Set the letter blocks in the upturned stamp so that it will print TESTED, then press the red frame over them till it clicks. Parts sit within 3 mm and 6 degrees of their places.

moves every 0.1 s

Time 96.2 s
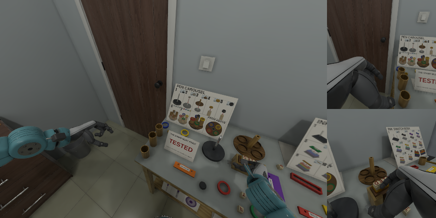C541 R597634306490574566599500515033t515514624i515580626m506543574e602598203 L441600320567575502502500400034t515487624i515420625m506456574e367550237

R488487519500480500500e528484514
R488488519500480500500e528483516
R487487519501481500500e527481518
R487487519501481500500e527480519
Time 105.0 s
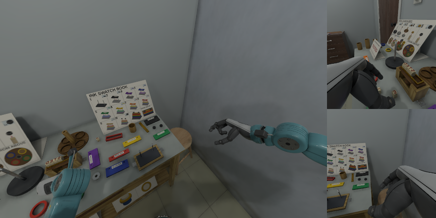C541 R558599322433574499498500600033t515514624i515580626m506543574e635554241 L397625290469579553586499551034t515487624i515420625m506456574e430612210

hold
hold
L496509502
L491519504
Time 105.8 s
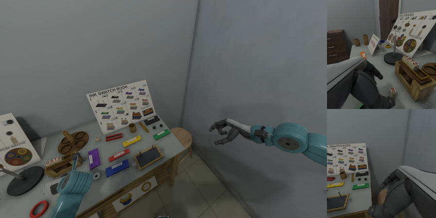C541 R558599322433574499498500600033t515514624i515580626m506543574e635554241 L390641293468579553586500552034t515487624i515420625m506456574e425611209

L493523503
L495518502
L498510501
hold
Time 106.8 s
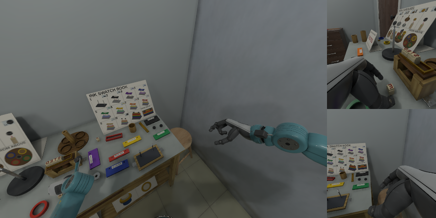C541 R558599322433574499499500600033t515514624i515580626m506543574e635554241 L386650295468579553586500552031t515485624i515422625m506456574e424611211

L488516507t500496500i500505500
L492514505t500496500i500505500
L495511503t500496500i500505500
L498506502t500496500i500505500
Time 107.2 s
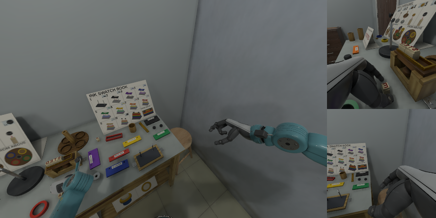C541 R558599322433574499499500600033t515514624i515580626m506543574e635554241 L383656298469579553586500551023t516479625i515428625m506456574e423612213

Lt500496500i500505500
L500500500t500496500i500505500
Lt500495500i500505500
Lt500495500i500505500
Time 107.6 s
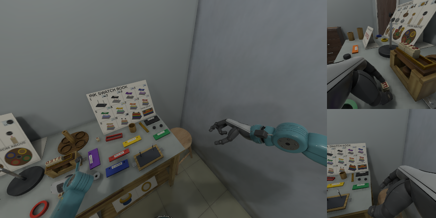C541 R558599322433574499499500600033t515514624i515580626m506543574e635554241 L382656298469579553586500551015t516475625i515433626m506456574e423612213

Lt500495500i500505500
Lt499495500i500505500
Lt499498500
Lt500496498i500505498
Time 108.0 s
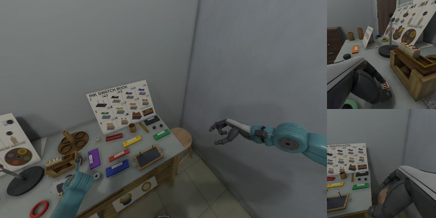C541 R558599322433574499499500600033t515514624i515580626m506543574e635554241 L382656298469579553586500551010t515471625i515437626m506456574e423612213

Lt501491497i501510497m500500497
Lt501486496i502513496
L500496500i502512496m500500497
L500487500i502512496m500500497e496499499
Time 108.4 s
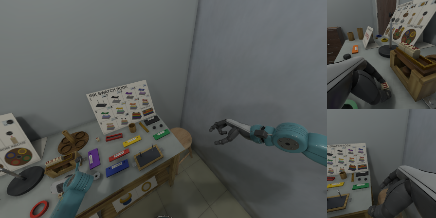C541 R558599322433574499499500600033t515514624i515580626m506543574e635554241 L382656298469579553586500551008t515470624i515439625m506456571e423612213

L500478500m500500497e494499499
L500470501m500500497e494499500
L499463501e494499502
L498456502m500500497e492498506
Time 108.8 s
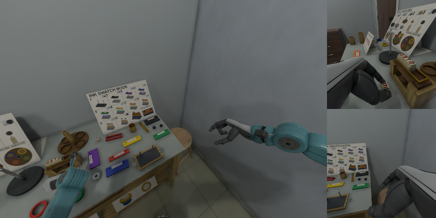C541 R558599322433574499499500600033t515514624i515580626m506543574e635554241 L382645298469579553586500551008t515470624i516439625m506456568e420611213

L498460503497504499500e488497506
L498472503493510498500e483494503
L498483502490514498500m500500497e479492499
L497487501490516499500e477491497
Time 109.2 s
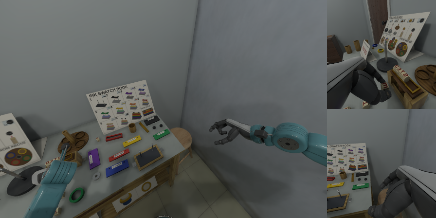C541 R558599322433574499498500600033t515514624i515580626m506543574e635554241 L382631299476584549592502540008t515470624i516439625m506456565e414609215

L497487502490517499500e477490497
L498487502490517500500e478489498
L498486502490517501500e478487498
L499486502491518502500e478486497
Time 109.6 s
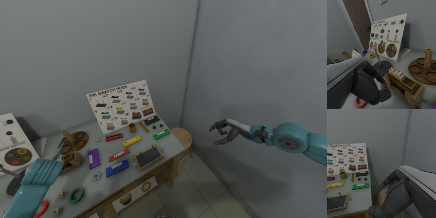C541 R558599322433574499498500600033t515514624i515580626m506543574e635554241 L381625299488590541599506516008t515470624i516439625m506456563e404604214

L498486503493518502500e478485495
L498486503494518503500
L498486502496519503500
L498486502498519503500
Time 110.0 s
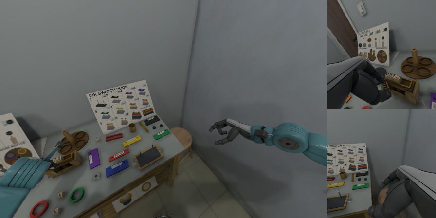C541 R558599322433574499498500600033t515514624i515580626m506543574e635554241 L381620300493593535599511492008t515470624i516439625m506456563e396598211

L498486503500519503500
L497486504502519503500
L496487504503519502500e488479479
L496488504505519501500e490479478
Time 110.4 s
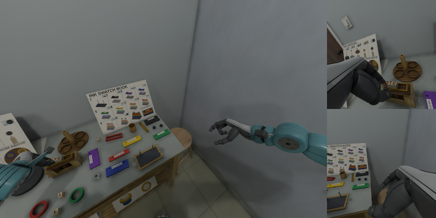C541 R558599322433574499498500600033t515514624i515580626m506543574e635554241 L380614302500593537591515461008t515470624i516439625m506456563e390590203

L495490506506519500500
L494492507507519500500
L493494508508518499500
L493496508508518497500
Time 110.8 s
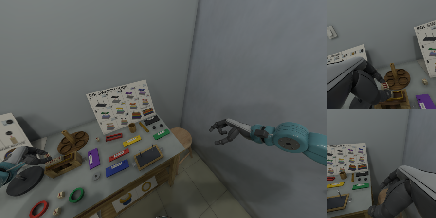C541 R558599322433574499498500600033t515514624i515580626m506543574e635554241 L378610305512589544577520440008t515470624i516439625m506456563e387582196

L493498509508518496500t502486496m500499500
L493500509508517496500
L493502509508517495500
L493503509508518494500e474456510
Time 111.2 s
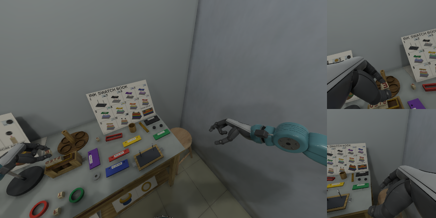C541 R558599322433574499498500600033t515514624i515580626m506543574e635554241 L376610309529583548561523424009t516470624i515438625m506455563e381570194

L493503509507514495500
L494505508505507497500
L498507506502503498500e489483516
L499507505501503498500e494494512
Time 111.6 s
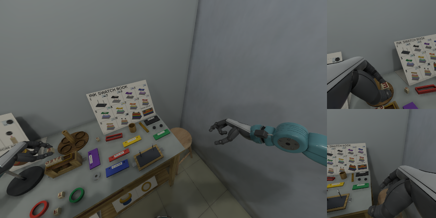C541 R558599322433574499498500600033t515514624i515580626m506543574e635554241 L375612312540578549551525418009t516470624i515438625m506455563e372556201

L496507505501502499500e496498510
L494508505501501500500e501510504
L495509505501501499500e506524502
L497519505501501499500
